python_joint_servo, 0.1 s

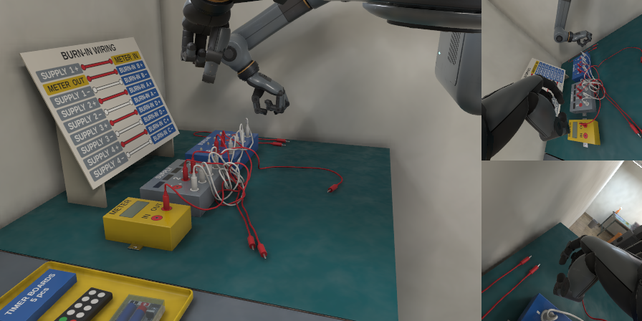R joints 86 60 -126 54 -60 93 -8, 510 -435 111, 0 -11 -99, -99 -14 1, 8, tips 17 29 107, 25 63 109, 6 44 75, -13 41 67. L joints 52 82 -44 136 82 -52 6, 502 109 304, 17 -1 -99, -47 88 -9, 7, tips 17 -30 108, 25 -63 109, 6 -44 75, -13 -40 66. Torso joints 700. Base. Camera 252 762 424, 26 -90 -35, -96 -28 0
right.servo_j([1.496, 1.040, -2.195, 0.948, -1.047, 1.628, -0.132])
right.gripper.move(0.008)
right.move_thumb(0.017, 0.029, 0.107)
right.move_index(0.025, 0.063, 0.109)
right.move_middle(0.006, 0.044, 0.075)
right.move_ring(-0.013, 0.041, 0.067)
left.servo_j([0.909, 1.423, -0.769, 2.367, 1.430, -0.901, 0.098])
left.gripper.move(0.007)
left.move_thumb(0.017, -0.030, 0.108)
left.move_index(0.025, -0.063, 0.109)
left.move_middle(0.006, -0.044, 0.075)
left.move_ring(-0.013, -0.040, 0.066)
torso.move(0.700)
base.move(0.000, 0.000, 0.000)

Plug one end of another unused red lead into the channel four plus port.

right.servo_j([1.504, 1.056, -2.194, 1.002, -1.153, 1.591, -0.232])
left.servo_j([0.907, 1.423, -0.769, 2.367, 1.429, -0.900, 0.098])
left.move_index(0.026, -0.063, 0.109)
left.move_ring(-0.013, -0.041, 0.066)
